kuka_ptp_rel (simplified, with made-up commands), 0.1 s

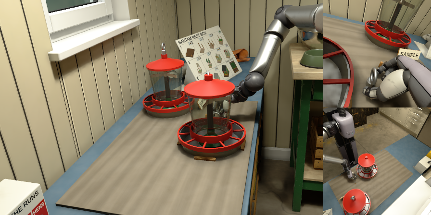R joints 91 62 43 120 2 53 -26, 460 -184 29, 30 39 -87, 80 -59 1, 18, tips 13 17 105, 13 59 106, 5 37 62, -8 34 55. Torso joints 819. Base. Camera 256 930 569, 33 -86 -39, -94 -32 -10

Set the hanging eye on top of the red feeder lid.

GRIP(11.3)
SET_thumb({thumb_x 0.0, thumb_y 1.1, thumb_z 0.0})
SET_index({index_x 0.0, index_y -1.8, index_z 0.0})
